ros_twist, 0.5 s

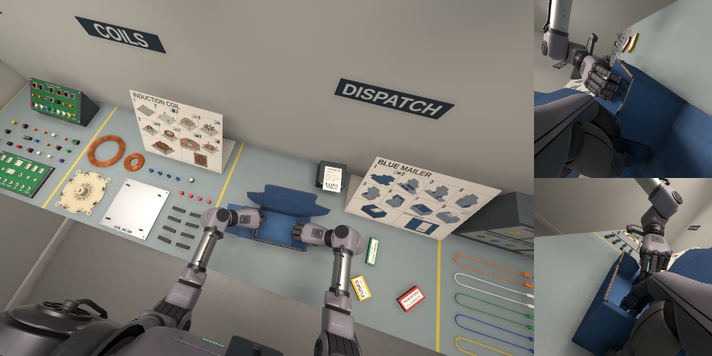R 326 -103 894, -2 22 -98, 0 98 22, 45, tips 15 20 124, 23 79 125, 5 81 125, -14 80 122, -34 77 109. L 359 97 897, 47 -21 -86, 1 97 -23, 0, tips 14 -43 123, 21 -54 126, 5 -54 125, -12 -43 56, -28 -40 51. Base. Camera 214 16 1788, 35 10 -93, 28 -96 0

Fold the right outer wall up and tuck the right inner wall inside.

right_twist: {linear: {x: -0.001, y: -0.008, z: -0.010}, angular: {x: -0.06, y: -0.01, z: 0.00}}
right_gripper: {position: 0.022}
right_thumb: {thumb_x: 0.002, thumb_y: 0.010, thumb_z: -0.004}
right_index: {index_x: -0.001, index_y: -0.011, index_z: -0.002}
right_middle: {middle_x: 0.000, middle_y: -0.011, middle_z: -0.002}
right_ring: {ring_x: 0.000, ring_y: -0.003, ring_z: 0.000}
right_little: {little_x: 0.002, little_y: -0.008, little_z: 0.000}
left_twist: {linear: {x: 0.000, y: 0.000, z: 0.000}, angular: {x: 0.00, y: 0.00, z: 0.00}}
left_gripper: {position: 0.000}
left_thumb: {thumb_x: 0.000, thumb_y: 0.000, thumb_z: 0.000}
left_index: {index_x: 0.000, index_y: 0.000, index_z: 0.000}
left_middle: {middle_x: 0.000, middle_y: 0.000, middle_z: 0.000}
left_ring: {ring_x: 0.000, ring_y: 0.000, ring_z: 0.000}
left_little: {little_x: 0.000, little_y: 0.000, little_z: 0.000}
cmd_vel: {linear: {x: 0.000, y: 0.000}, angular: {z: 0.000}}
